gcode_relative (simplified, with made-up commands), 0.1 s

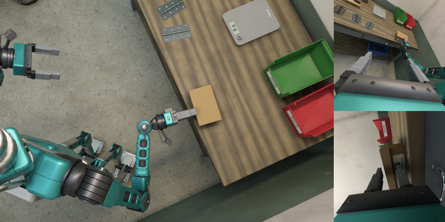R 411 -437 50, 60 -80 -2, -2 2 -100, 38. L 366 64 271, 35 -79 -50, -78 -54 32, 94. Camera 228 -395 1106, 14 6 -99, 36 -93 0

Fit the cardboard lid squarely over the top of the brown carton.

T1 G91 G1 X-4.3 Y6.7 Z3.0 A0.0 B0.0 C0.0 S55.3
